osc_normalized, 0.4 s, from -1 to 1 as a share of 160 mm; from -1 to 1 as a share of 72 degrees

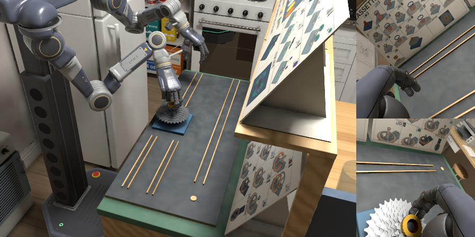R 437 5 111, 1 0 -100, 68 -73 0, 33, tips 13 22 124, 23 69 125, 6 71 126, -10 43 56, -22 42 51. L 434 291 155, 0 0 -100, -100 0 0, 53, tips 15 -13 125, 23 -81 126, 6 -81 125, -10 -40 66, -21 -39 59. Base. Camera 780 -1077 899, -23 76 -61, 95 30 3

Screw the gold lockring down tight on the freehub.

[-0.002, -0.003, -0.007, -0.002, 0.003, -0.171, 0.59, -0.045, -0.128, 0.027, 0.004, 0.054, 0.012, 0.002, 0.067, 0.020, 0.000, 0.000, 0.000, 0.000, 0.000, 0.000, 0.000, 0.000, 0.000, 0.000, 0.000, 0.000, -0.12, 0.000, 0.000, 0.000, 0.000, 0.000, 0.000, 0.000, 0.000, 0.000, 0.000, 0.000, 0.000, 0.000, 0.000, 0.000, 0.000, 0.000, 0.000]
